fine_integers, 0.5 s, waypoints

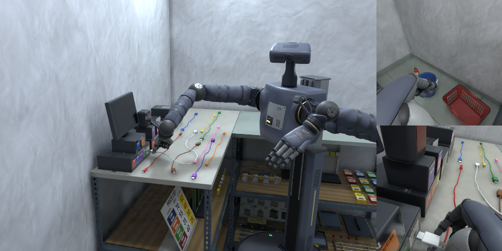R 628 -281 38, 34 -36 -87, -69 -72 3, 7, tips 16 31 124, 16 61 126, 7 44 64, -10 43 57, -22 41 52. L 400 361 199, 17 -47 -86, -94 -34 0, 96, tips 15 12 123, 21 -106 124, 4 -106 125, -13 -107 122, -28 -104 102. Base. Camera 1151 1210 636, -41 -87 -29, -90 43 0
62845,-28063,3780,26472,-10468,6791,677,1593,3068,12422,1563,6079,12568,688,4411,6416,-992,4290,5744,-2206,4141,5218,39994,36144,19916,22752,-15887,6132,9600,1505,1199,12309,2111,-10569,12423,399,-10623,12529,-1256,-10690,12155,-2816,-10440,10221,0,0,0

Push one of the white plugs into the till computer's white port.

63430,-28542,3757,26498,-10523,6937,0,1604,3636,12294,1648,5481,12414,683,4416,6437,-995,4293,5738,-2152,4158,5175,39901,36228,19915,22748,-15852,6143,9600,1501,1196,12309,2112,-10565,12424,399,-10619,12530,-1257,-10691,12154,-2817,-10436,10223,-1,0,-5
